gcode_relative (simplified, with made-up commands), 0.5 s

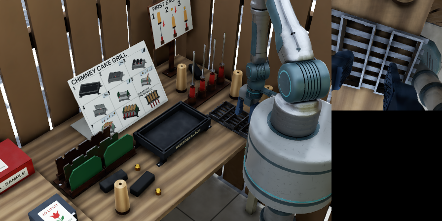R 214 -266 54, 0 0 -100, -93 36 0, 50. Base. Camera -3 1202 1325, 29 -70 -65, -92 -38 0

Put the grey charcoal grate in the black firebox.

G91 G1 X-1.2 Y0.5 Z-0.8
